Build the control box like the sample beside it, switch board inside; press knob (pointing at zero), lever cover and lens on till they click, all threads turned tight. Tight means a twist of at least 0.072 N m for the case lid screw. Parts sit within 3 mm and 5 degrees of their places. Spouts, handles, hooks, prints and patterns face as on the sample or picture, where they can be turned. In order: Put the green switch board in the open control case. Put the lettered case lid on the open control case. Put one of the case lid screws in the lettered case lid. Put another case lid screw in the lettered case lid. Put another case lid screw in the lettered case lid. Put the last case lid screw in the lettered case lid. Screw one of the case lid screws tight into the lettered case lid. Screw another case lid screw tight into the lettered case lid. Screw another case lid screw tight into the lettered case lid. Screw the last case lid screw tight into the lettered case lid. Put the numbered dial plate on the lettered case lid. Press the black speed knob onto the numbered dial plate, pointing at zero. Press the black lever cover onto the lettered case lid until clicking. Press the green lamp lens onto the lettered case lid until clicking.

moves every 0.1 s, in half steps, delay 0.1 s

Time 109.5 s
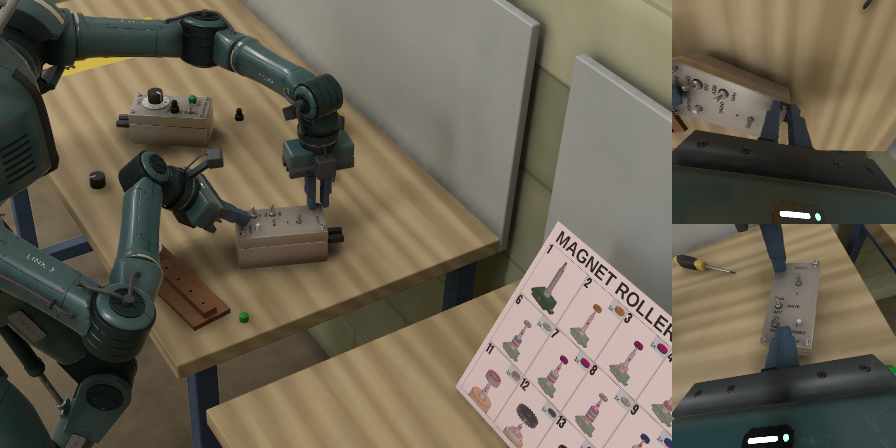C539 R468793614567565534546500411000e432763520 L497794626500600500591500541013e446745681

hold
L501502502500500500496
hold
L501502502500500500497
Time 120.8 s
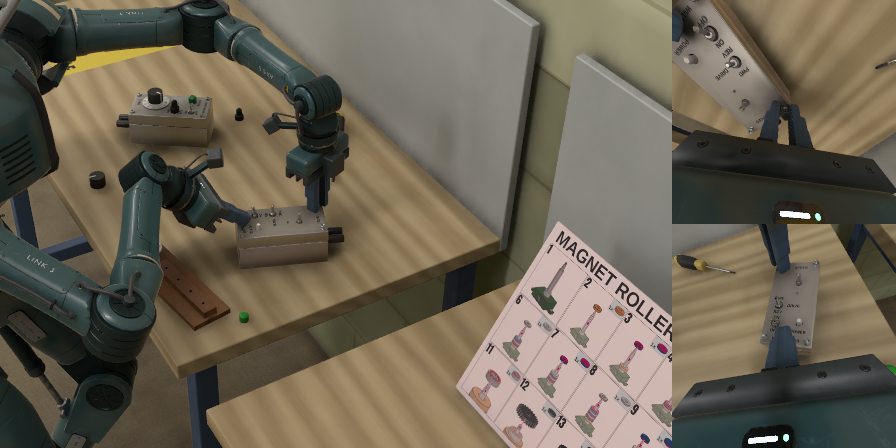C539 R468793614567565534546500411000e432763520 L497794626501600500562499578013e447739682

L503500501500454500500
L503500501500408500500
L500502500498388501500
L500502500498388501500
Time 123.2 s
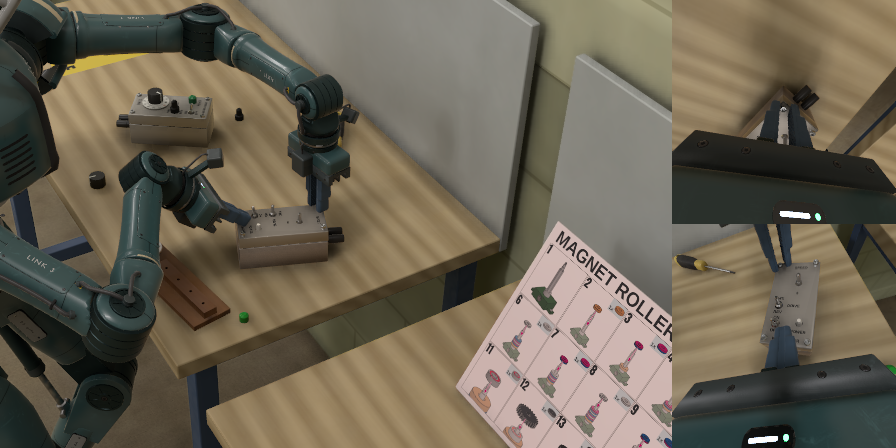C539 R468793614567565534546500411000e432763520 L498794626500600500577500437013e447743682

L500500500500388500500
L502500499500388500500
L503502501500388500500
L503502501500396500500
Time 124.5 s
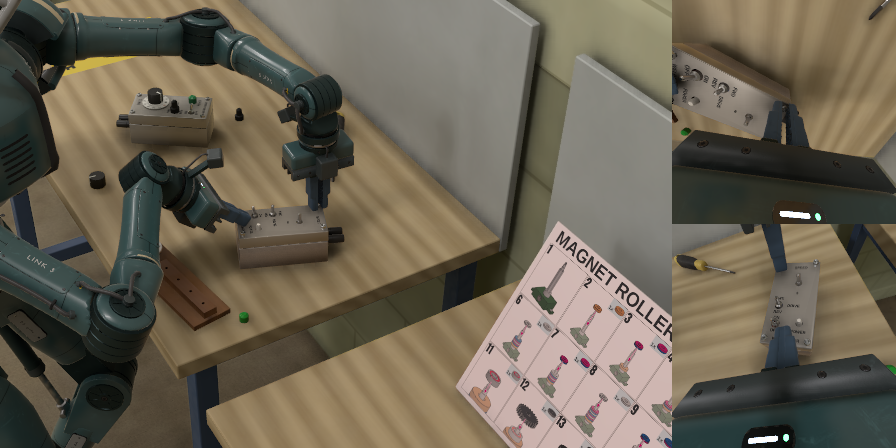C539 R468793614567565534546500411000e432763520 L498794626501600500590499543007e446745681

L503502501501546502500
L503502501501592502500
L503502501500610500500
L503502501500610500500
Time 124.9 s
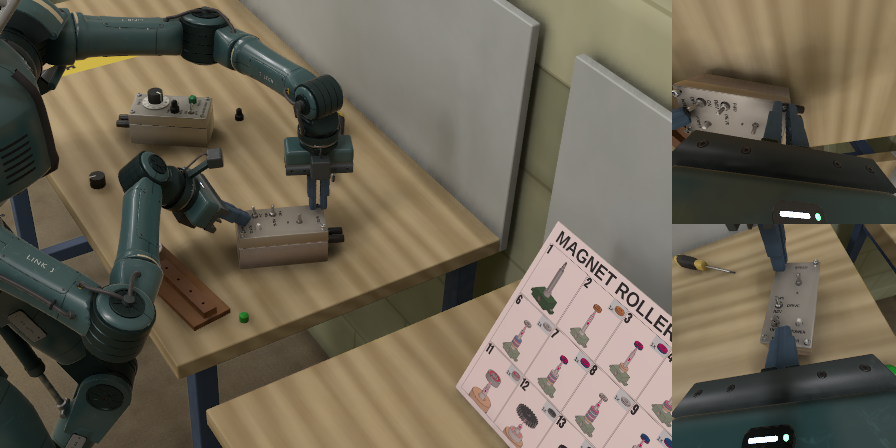C539 R468793614567565534546500411000e432763520 L497794626500600500600500491007e447744681

L503502501500612500500
L503502501500612500500
L503502501500610500500
L503502501500610500500
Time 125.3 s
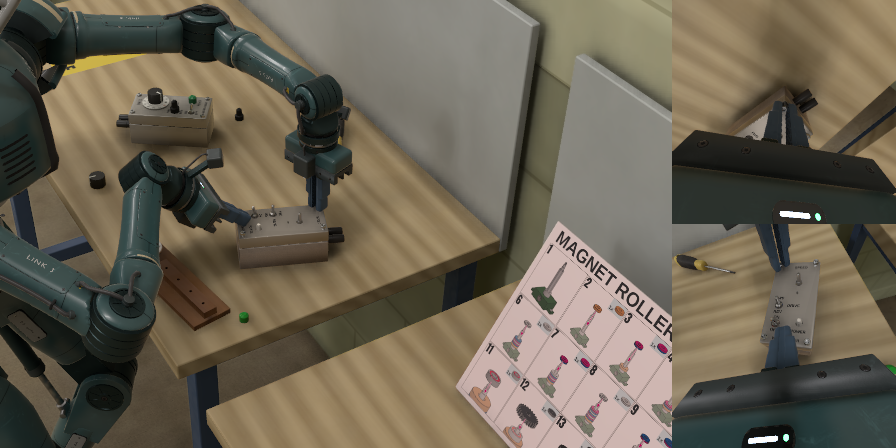C539 R468793614567565534546500411000e432763520 L497794626500600500569500427007e447743681

L503502501500612500500
L503502501500612500500
L503502501500612500500
L503502501500612500500
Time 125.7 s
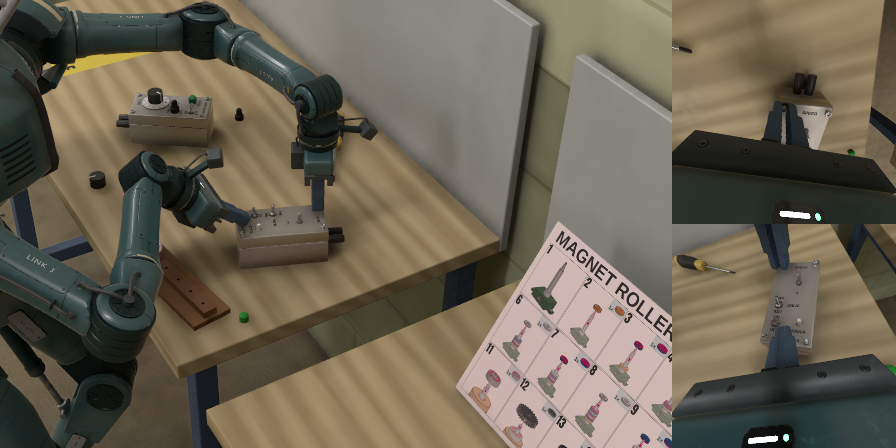C539 R468793614567565534546500411000e432763520 L497794626500600500493500400007e447742682

L503502501500612500500
L503502501500610500500
L503502501500610500500
L502502499500612500500
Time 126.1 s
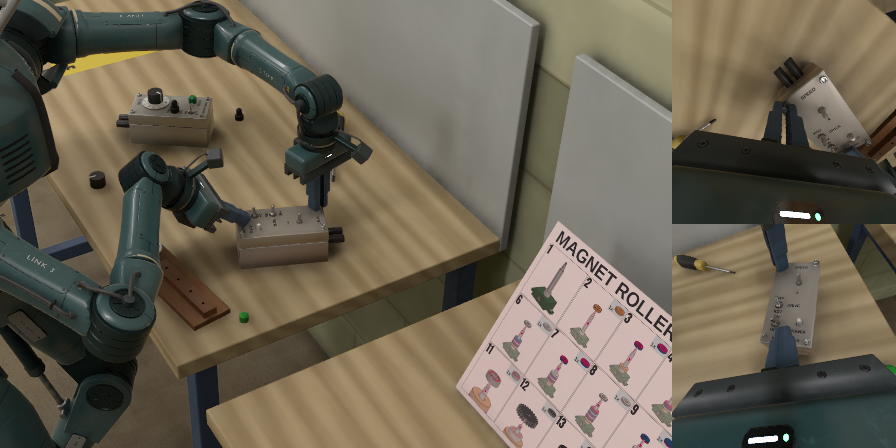C539 R468793614567565534546500411000e432763520 L498794626500600500422500438007e447741682

L502502499500612500500
L502502499500612500500
L502502499500610500500
L502502499500612500500
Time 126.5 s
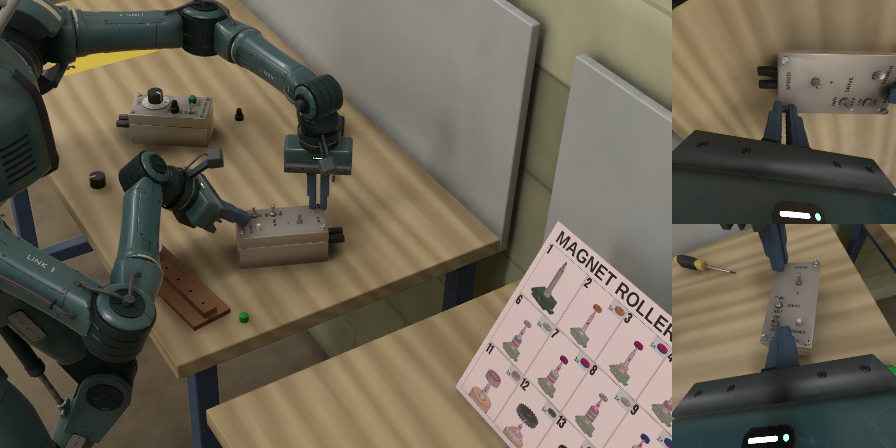C539 R468793614567565534546500411000e432763520 L498794626500600500401500515007e447740682

L502502499500612500500
L502502499500612500500
L500502500500610500500
L500502500501612502500
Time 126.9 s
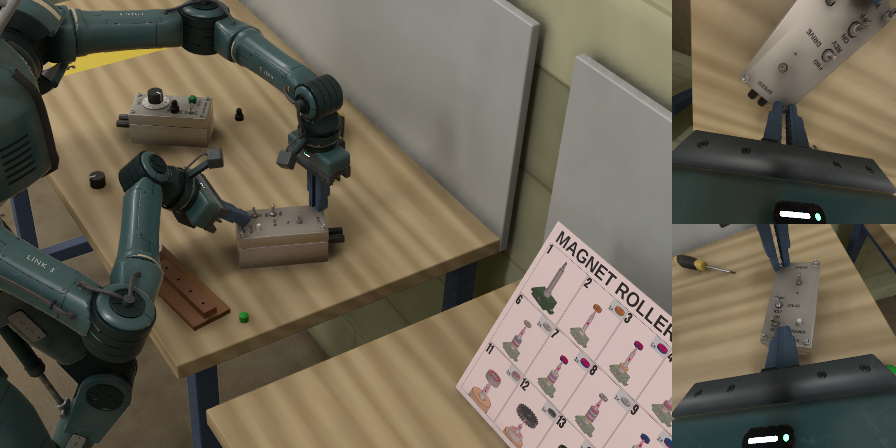C539 R468793614567565534546500411000e432763520 L498794626501600500444501583007e447740682

L501502502501612502500
L501502502500606500500
L501502502500570500500
L503502501502532499500
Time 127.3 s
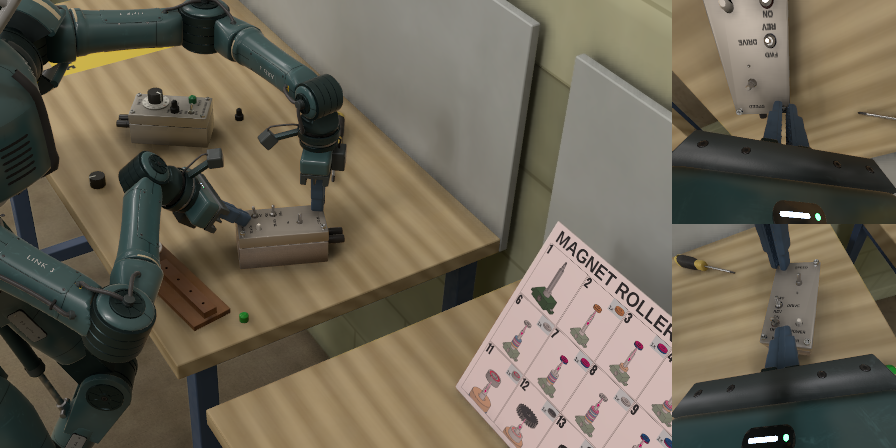C539 R468793614567565534546500411000e432763520 L498794626500600500518500598008e447739682

L503502501
L503502501500502500500
hold
hold
L503502501500546500500
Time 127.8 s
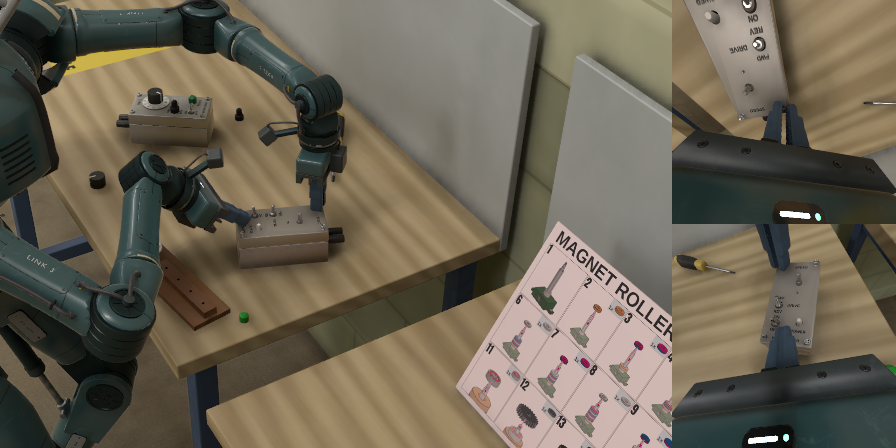C539 R468793614567565534546500411000e432763520 L498794626500600500525500597008e447739682

L503502501500586500500
L501502502500570500500
L501502502500532500500
hold
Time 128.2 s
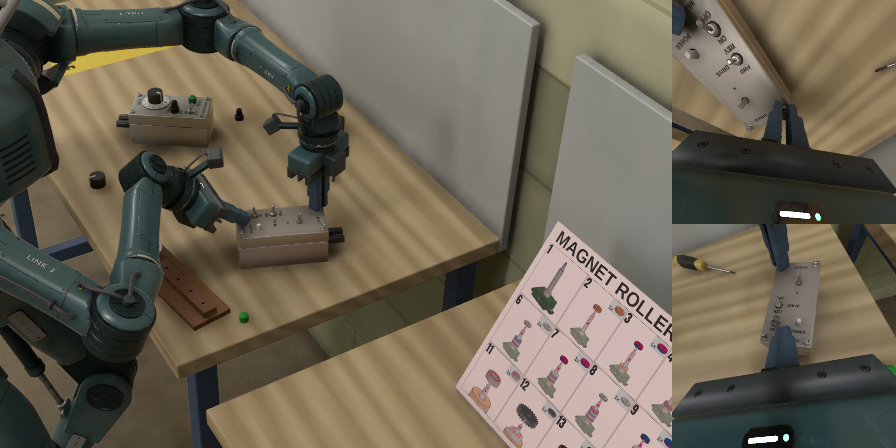C539 R468793614567565535546500411000e432763520 L498794626501600500562500579007e447739682

hold
L501502502501500502510
L501502502501500502508
hold
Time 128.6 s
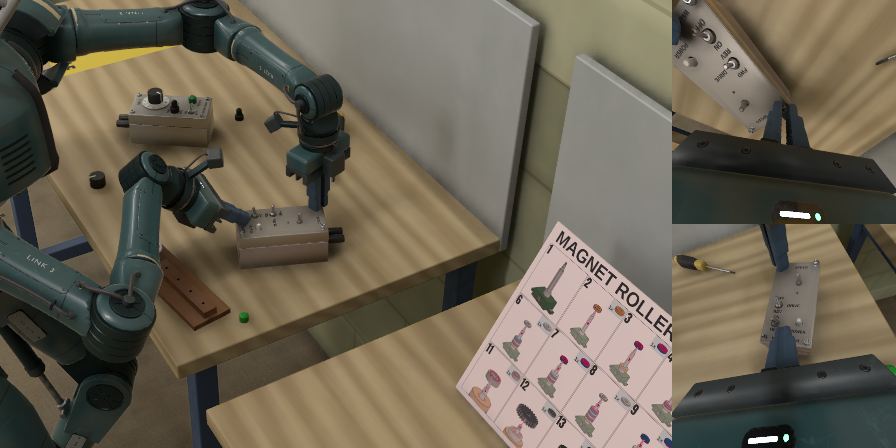C539 R468793614567565535546500411000e432763520 L498794626500600500565500576012e447739682

hold
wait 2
L502500499
L502498499
L502496499
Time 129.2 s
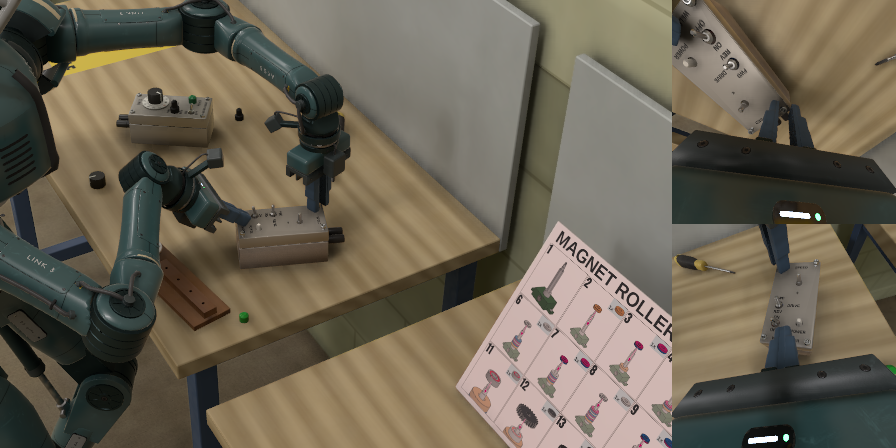C539 R468793614567565534546500411000e432763520 L498794626500600500565500576015e447739682

L502494499
L502492499
L500492500
L501494502
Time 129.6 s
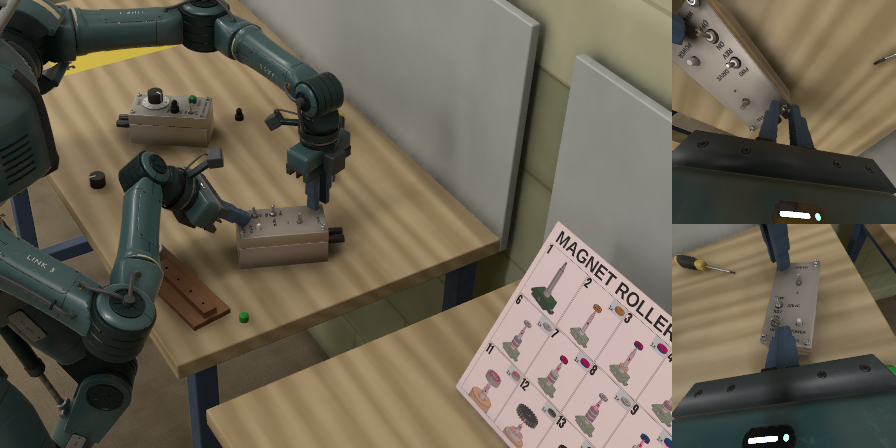C539 R468793614567565534546500411000e432763520 L498792626500600500565500576015e447738682

L503498501500494500500
L503500501500456500500
L502502499500414500500
L500502500500394500500
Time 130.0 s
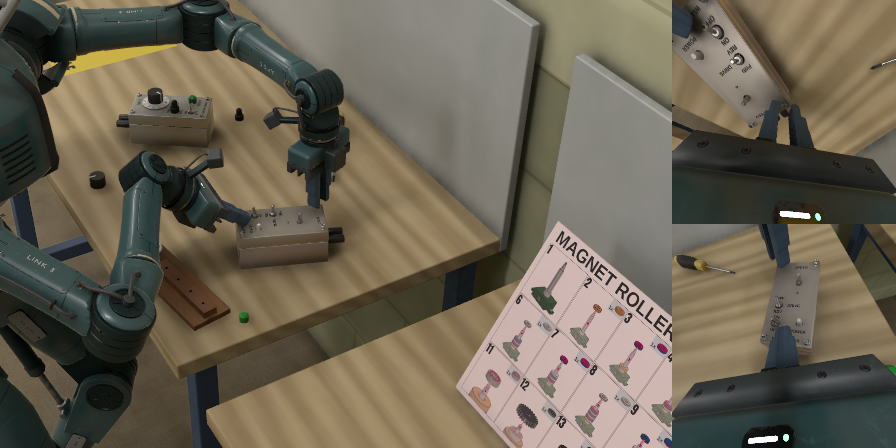C539 R468793614567565534546500411000e432763520 L498791626500600500554500584015e447738682

L500502500500390500500
L503502501500390500500
L503502501500390500500
L502500499500390500500
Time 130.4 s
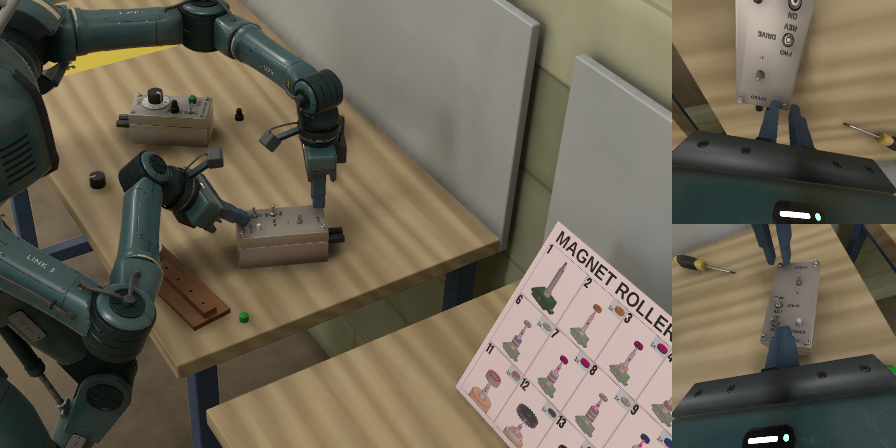C539 R468793614567565534546500411000e432763520 L498791626500600500477500597015e447738682

L500500500500390500500
L500502500500390500500
L501502502500388500500
L503502501500390500500
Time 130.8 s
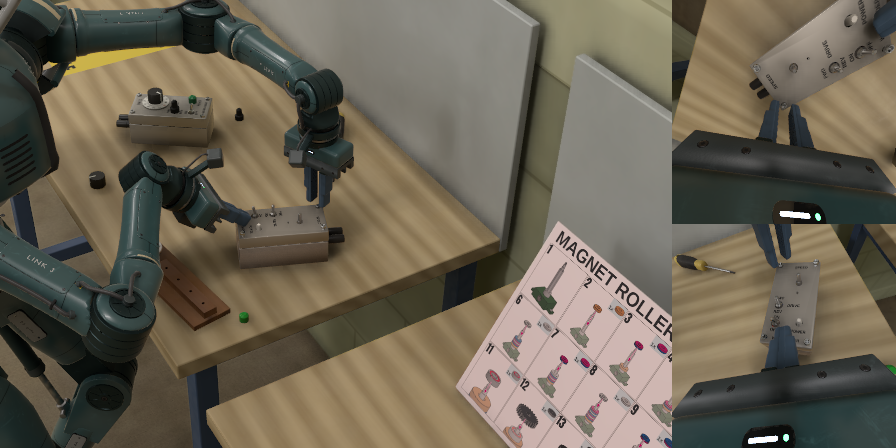C539 R468793614567565534546500411000e432763520 L498791626500600500413500550015e447739682

L502502499500390500500e500496500
L502502499500390500500
L500500500500390500500
L501502502500390500500
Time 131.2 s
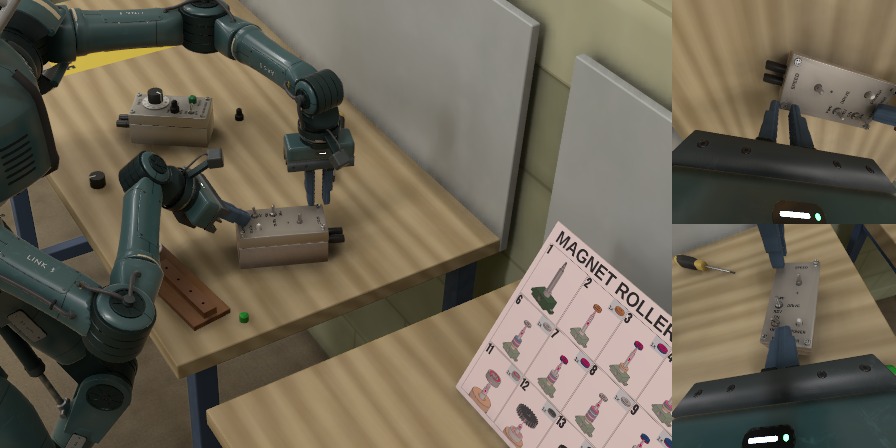C539 R468793614567565534546500411000e432763520 L498791626500600500408500461015e447739682

L503502501500390500500
L503502501500390500500
L502502499500390500500
L500502500500390500500
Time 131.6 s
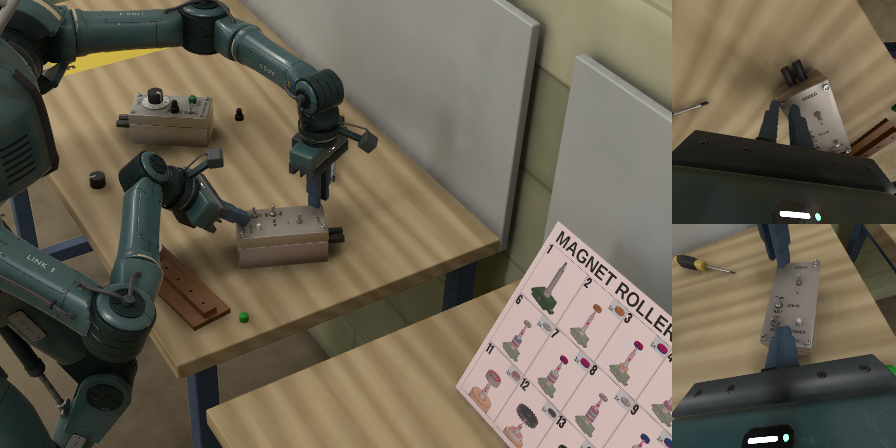C539 R468793614567565534546500411000e432763520 L498791626500600500465500406015e447740682

L502500499500390500500
L502500499500388500500
L502500499500396500500
L502498495500436500500
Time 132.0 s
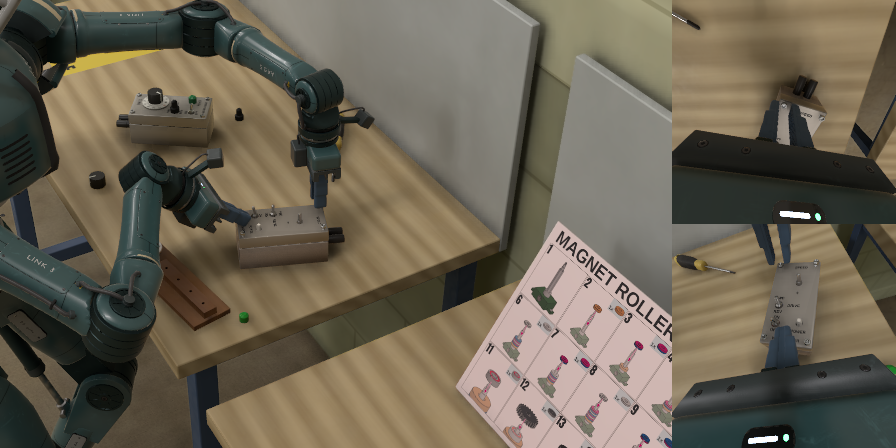C539 R468793614567565534546500411000e432763520 L498791626500600500545500411015e447741682

L503492485500476500500
L507490467
L509492451
L511496446
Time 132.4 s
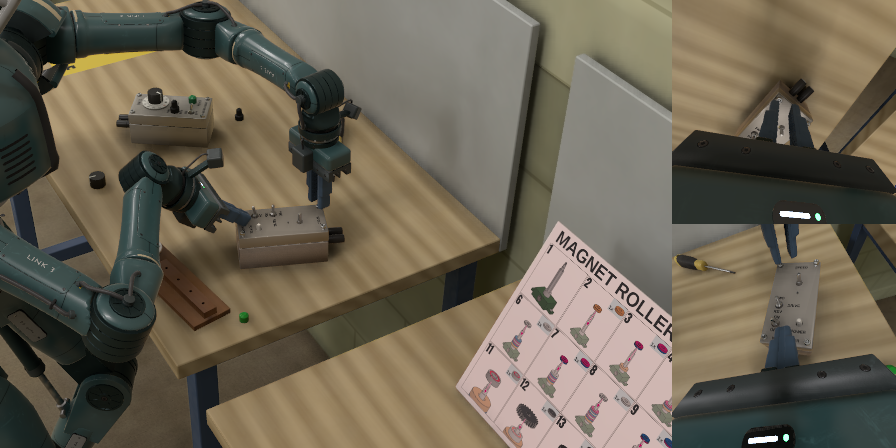C539 R468793614567565534546500411000e432763520 L498790622500600500561500421015e448740678

L510500449
L509506463
L506508478
hold
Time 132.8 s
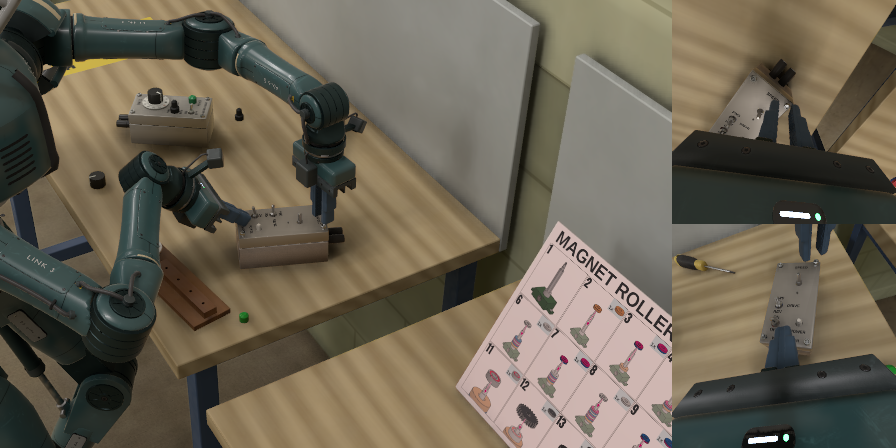C539 R468793614567565534546500411000e432763520 L500790611500600500561500421015e450740667

hold
hold
L500504500
L500506500
L502508499
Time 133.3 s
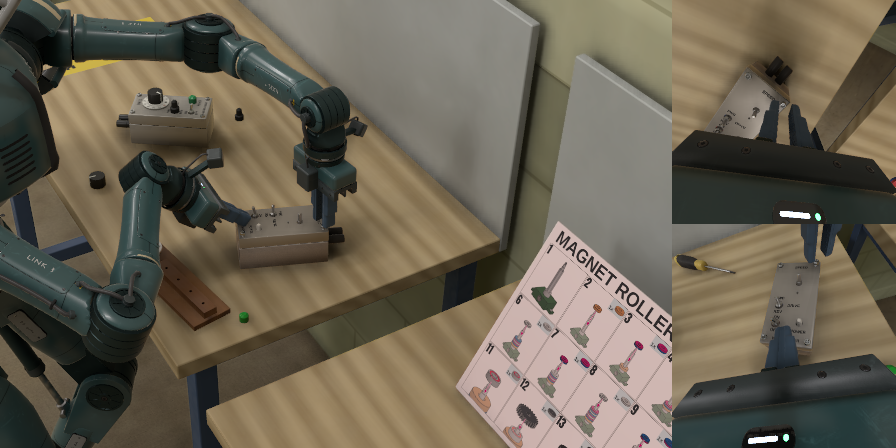C539 R468793614567565534546500411000e432763520 L500790611500600500561500421015e450740667

L503510501
L500512500
L500512500
L502510499
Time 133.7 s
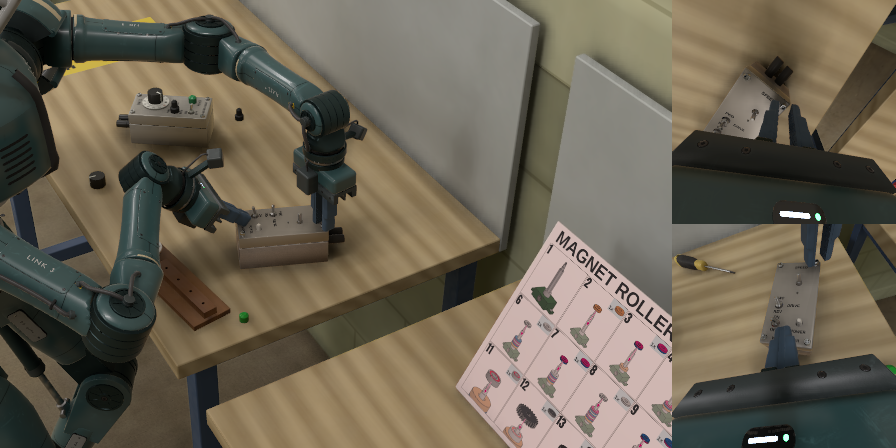C539 R468793614567565534546500411000e432763520 L500792611500600500561500421015e450741667

L503508501
hold
hold
L500502500500500500495
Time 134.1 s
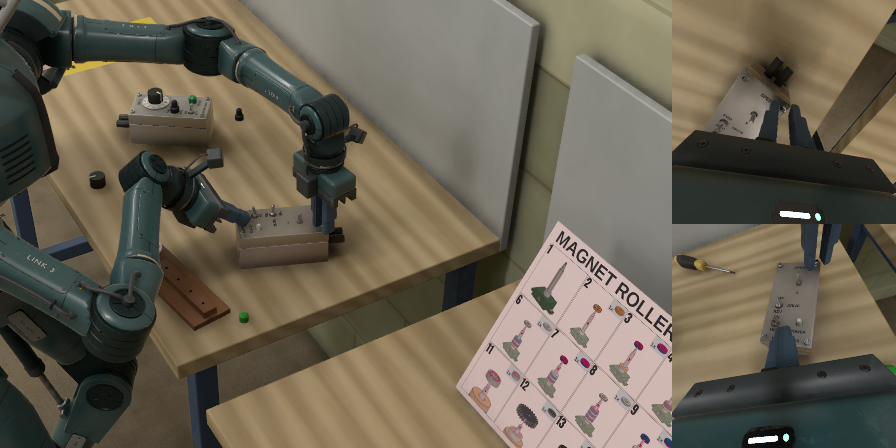C539 R468793614567565534546500411000e432763520 L500793611500600500561500421015e450741667

hold
L502502499500500500497
hold
hold
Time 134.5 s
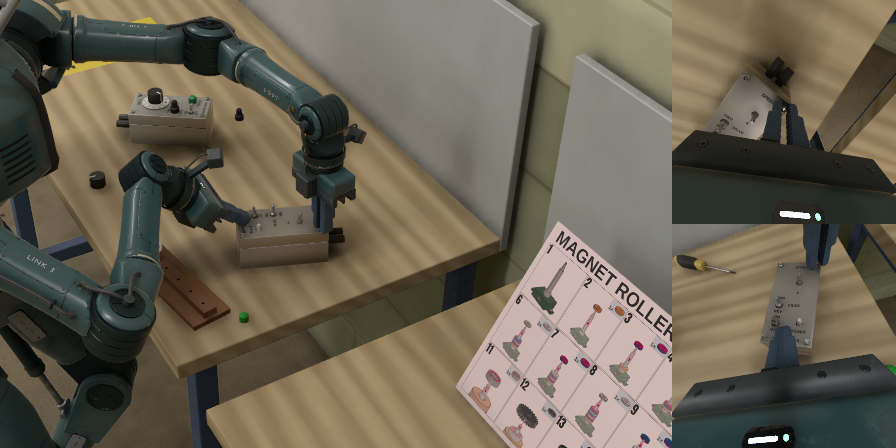C539 R468793614567565534546500411000e432763520 L500793611500600500561500421008e450741667

hold
L503502501500546500497
L503502501501590502500
L503502501501608502500
L502502499500610500500
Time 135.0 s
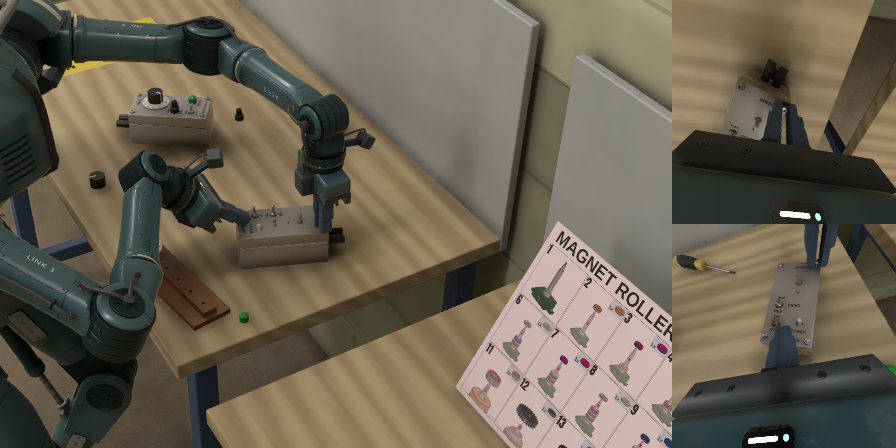C539 R468793614567565534546500411000e432763520 L500793611500600500523500403008e450741667

L502502499500610500500
L502502499500610500500
L502502499498610501500
L503502501498610501500
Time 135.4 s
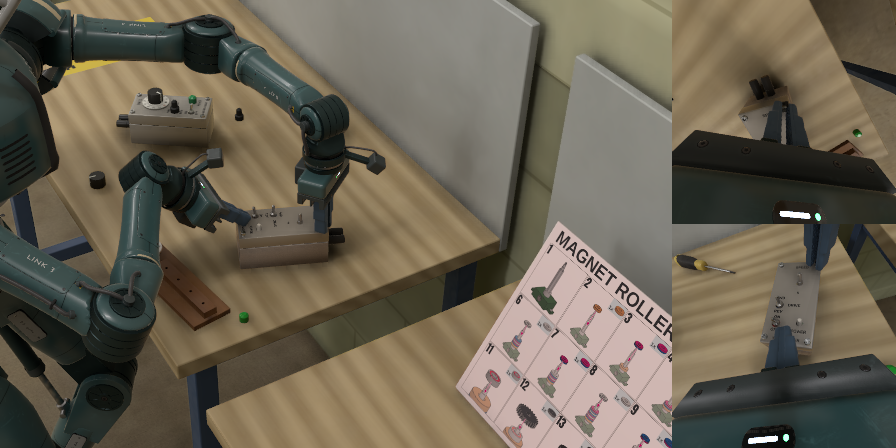C539 R468793614567565534546500411000e432763520 L500793611500600500445500417008e450740667

L503502501500610500500
L502502499500610500500
L502502499500610500500
L502502499500610500500
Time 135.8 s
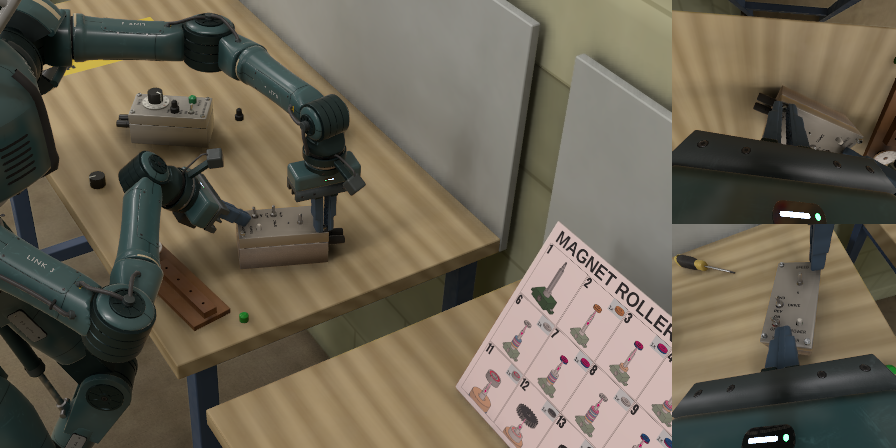C539 R468793614567565534546500411000e432763520 L500794611500600500401500483008e450739667

L500502500500610500500
L500502500501610502500
L500502500501610502500
L500502500498608501500
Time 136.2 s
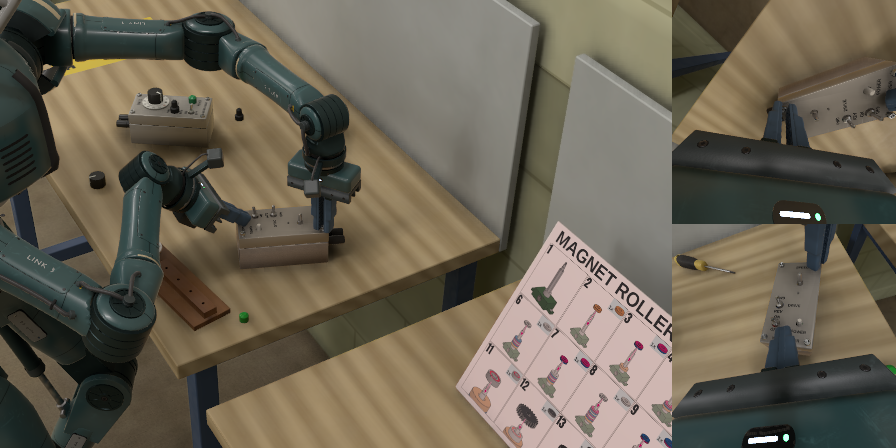C539 R468793614567565534546500411000e432763520 L500794611500600500414500552008e450739667

L500502500498608501500
L501502502501610502500
L501502502501610502500
L501502502500610500500
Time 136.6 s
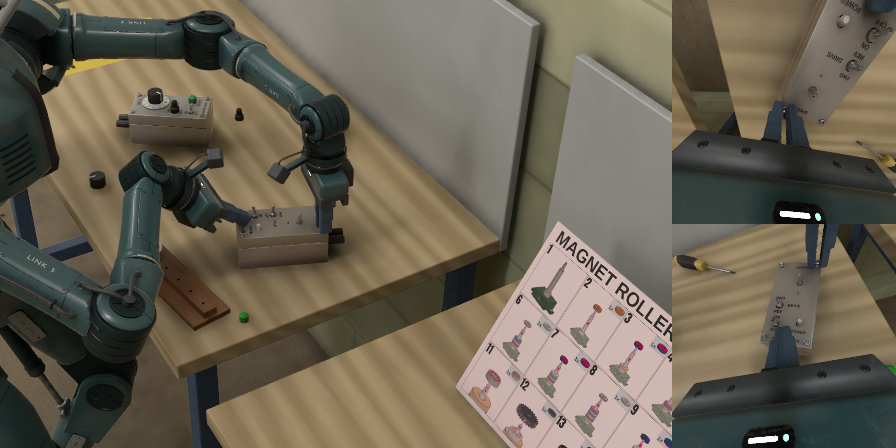C539 R468793614567565534546500411000e432763520 L500794611500600500489500599008e450738667

L501502502500610500500
L501502502500602500505
L500502500500564500500
hold
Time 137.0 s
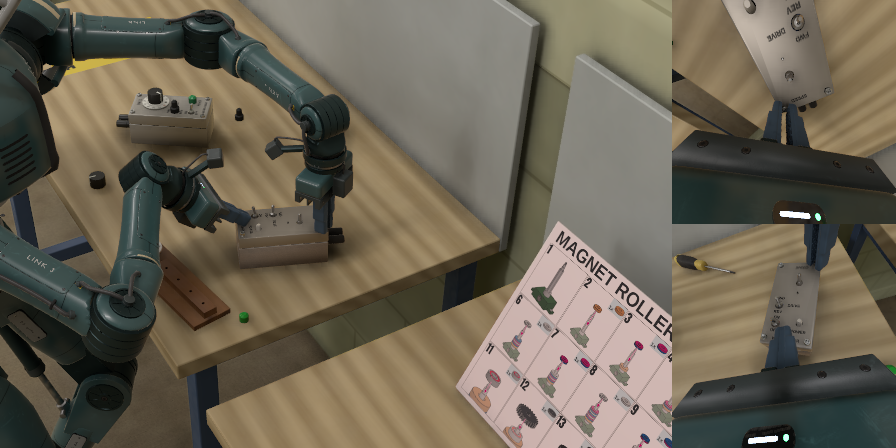C539 R468793614567565535546500411000e432763520 L500794611500600500555500584012e450738668

hold
hold
hold
L503500501500454500500
L503500501500408500500
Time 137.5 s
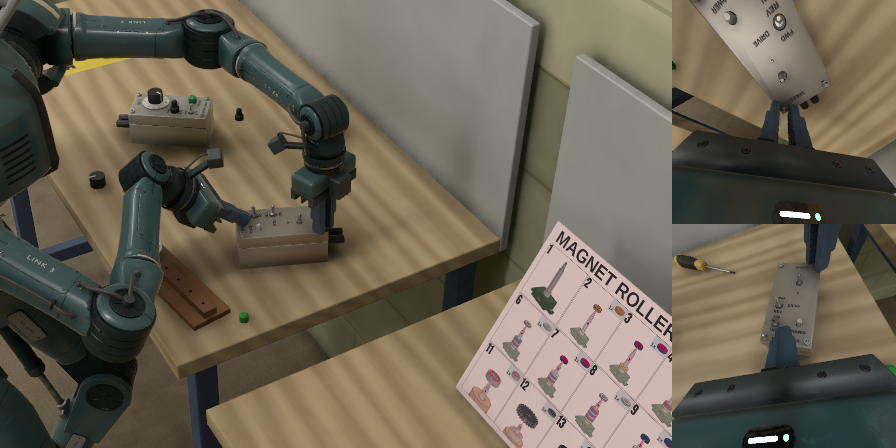C539 R468793614567565534546500411000e432763520 L500794611500600500563500578013e450738668

L502502499501390502500
L500502500501388502500
L500502500500388500500
L501500502500388500500
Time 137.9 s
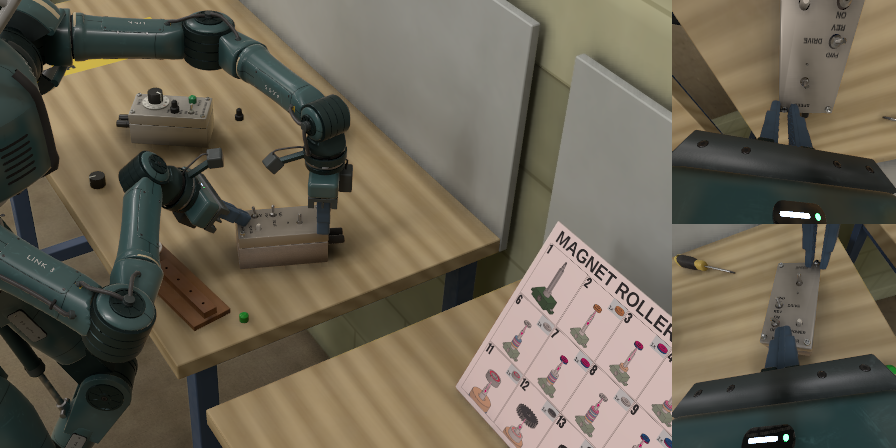C539 R468793614567565534546500411000e432763520 L500794611500600500494500600013e450738667

L503500501500388500500
L502500499500388500500
L502502499500388500500
L503502501500388500500
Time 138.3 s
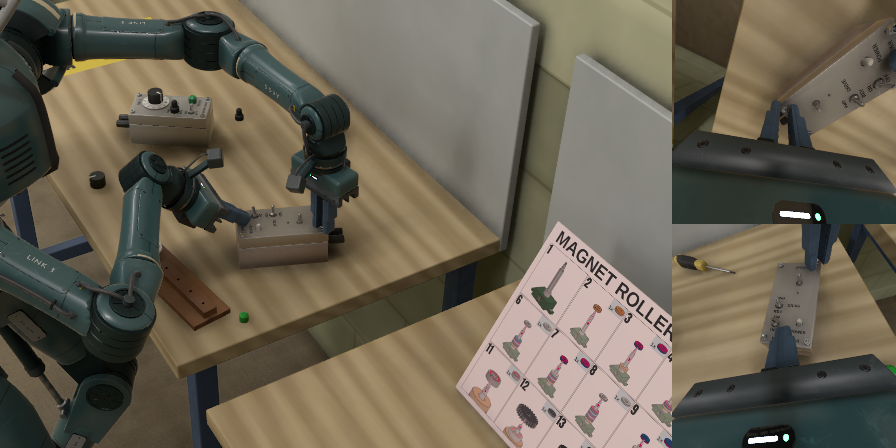C539 R468793614567565534546500411000e432763520 L500793611500600500416500554013e450739667

L501502502500388500500
L500502500500388500500
L502502499500388500500
L502500499500388500500
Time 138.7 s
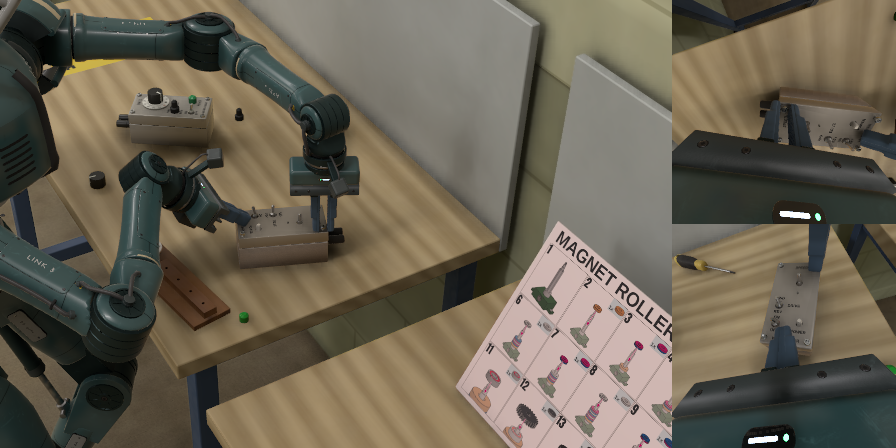C539 R468793614567565534546500411000e432763520 L500793611500600500401500485013e450739667

L500500500500388500500
L501502502500388500500
L503502501500388500500
L502502499500388500500
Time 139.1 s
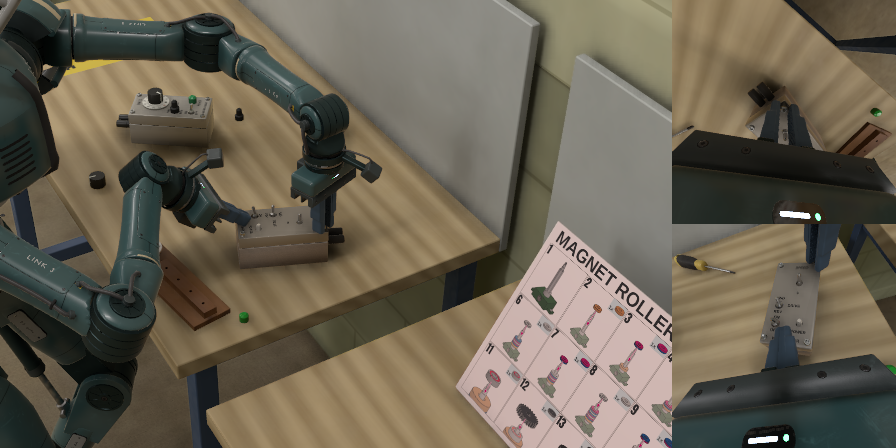C539 R468793614567565534546500411000e432763520 L500793611500600500445500417013e450740668

L502502499500388500500
L500502500500388500500
L500500500500388500500
L503500501501388502500
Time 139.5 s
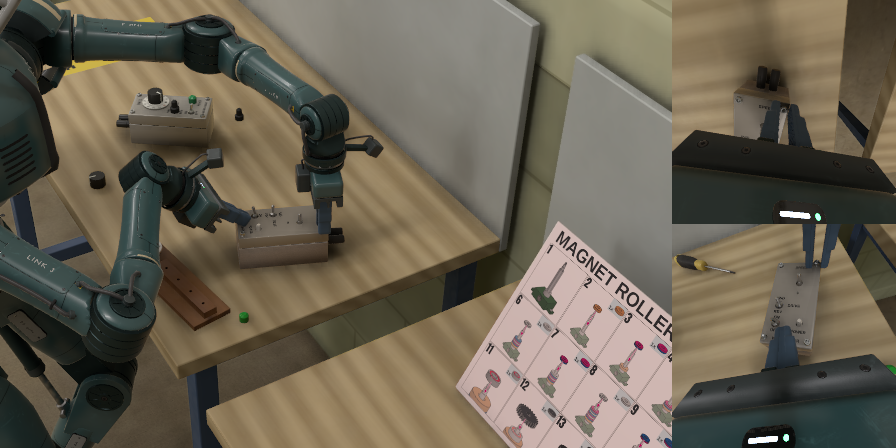C539 R468793614567565534546500411000e432763520 L500794611500600500524500403013e450740667

L503500501501388502500
L502502499500388500500
L500502500500388500500
L501502502500388500500
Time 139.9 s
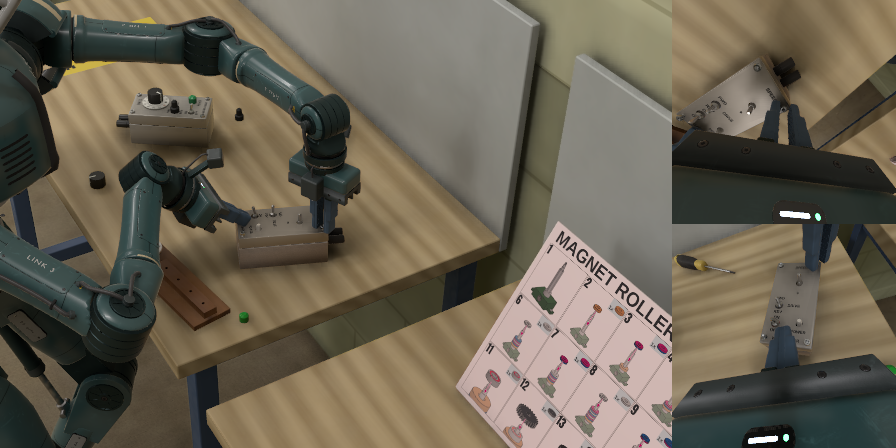C539 R468793614567565534546500411000e432763520 L500793611500600500588500453013e450741667

L503502501500388500500
L502502499500396500500
L502500499500434500500
L500500500500476500500
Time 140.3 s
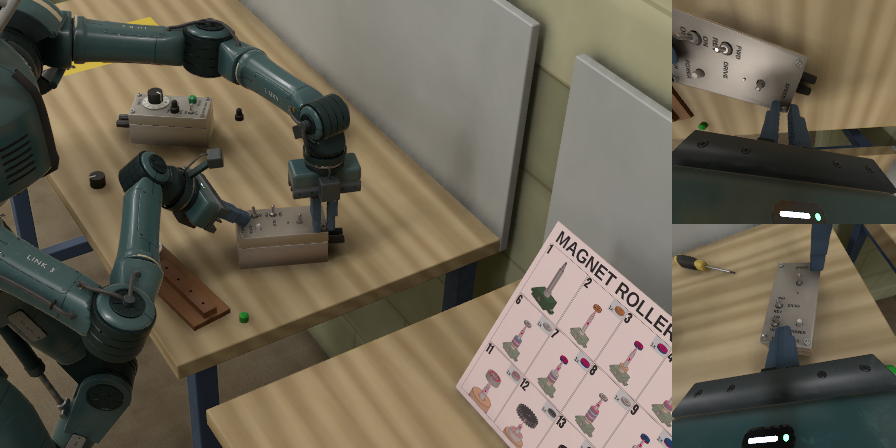C539 R468793614567565534546500411000e432763520 L500793611500600500595500532013e450742667

hold
L503502501500500500496
hold
L502502499500500500497
